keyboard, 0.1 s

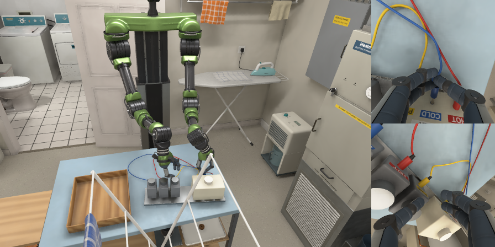R -26 908 912, 40 90 16, 37 -32 87, 28, tips 0 -24 147, 12 21 147, -12 21 146. L 134 970 981, -7 99 -12, 99 9 12, 0, tips 0 9 142, 12 -1 145, -12 -2 144. Base. Camera 1889, 2 55 83, 100 -4 0

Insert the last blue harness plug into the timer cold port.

R> z13 L> s2 thumb 0 2 1 index 0 -1 0 middle 0 -1 1
